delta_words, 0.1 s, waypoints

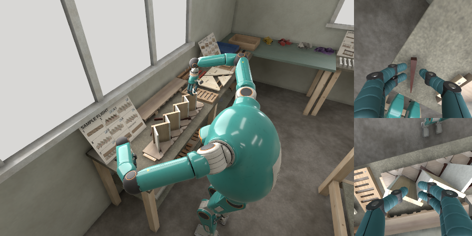R 115 824 1251, 0 100 0, -67 0 -74, 20, tips 0 -19 145, 12 18 147, -12 18 146. L -263 1009 697, 13 99 -1, -4 2 100, 25, tips 0 22 146, 12 -20 147, -12 -20 147. Base. Camera 1064, 0 65 76, 100 1 0

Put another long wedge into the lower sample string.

R right 0 tipaway 0 open 1t500500500i500500500m500500500 L right 4 down 28 away 1 ccw 1 tipleft 1 close 1t500500500i500500500m500500500 B500500500
